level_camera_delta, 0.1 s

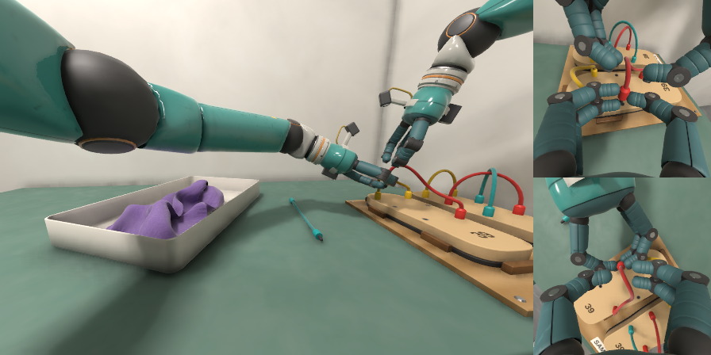R 258 52 368, -32 94 12, 42 3 91, 24, tips 0 -21 130, 12 20 130, -12 20 131. L 256 87 367, 90 41 -17, -11 -16 -98, 7, tips 0 14 130, 12 -11 131, -12 -9 131. Base. Camera 162, 0 20 98, 100 0 0

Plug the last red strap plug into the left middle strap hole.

R501500500501492499499t500500500i500500500m500500500 L500500500500500500497t500499500i500503499m500502499 B500500500
